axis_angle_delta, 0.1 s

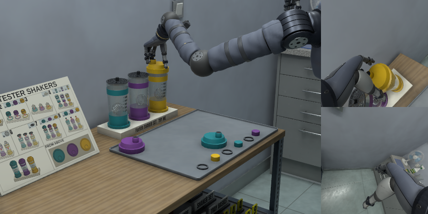R 588 -31 449, 0 0 -100, 100 0 0, 96, tips 15 -12 123, 21 106 124, 4 106 125, -13 107 122, -28 104 102. L 621 559 238, 0 1 -100, -91 -41 0, 96, tips 15 12 123, 24 -106 124, 6 -107 125, -10 -40 64, -22 -40 58. Base. Camera -1439 1007 738, 93 -21 -31, -22 -98 0

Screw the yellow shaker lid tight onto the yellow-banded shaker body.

right position: 0.0 0.0 0.0
left position: 0.1 -0.1 -0.1; rotation: -0.01 0.00 1.00 25.0; thumb: 0.0 0.0 0.0; index: 0.0 0.1 0.0; middle: 0.0 -0.1 0.0; ring: 0.0 0.0 0.1; little: 0.0 0.0 0.0
base: 0.0 0.0 0.0
